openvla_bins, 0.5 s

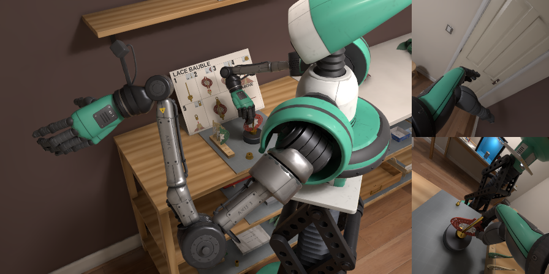R 183 -71 1670, 14 85 51, 44 40 -80, 1, tips 13 38 124, 23 54 125, 5 55 125, -10 43 56, -22 42 50. L -300 -38 803, -81 2 58, 44 -64 63, 96, tips 15 12 123, 21 -106 124, 4 -106 125, -13 -107 122, -28 -104 102. Base. Camera 1875, -6 -80 -60

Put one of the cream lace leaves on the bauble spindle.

128 128 128 128 128 128 32 128 125 128 128 132 128 129 132 128 128 126 133 129 126 133 128 128 128 128 128 128 255 128 128 128 128 128 128 128 128 128 128 128 128 128 128 128 128 128 128
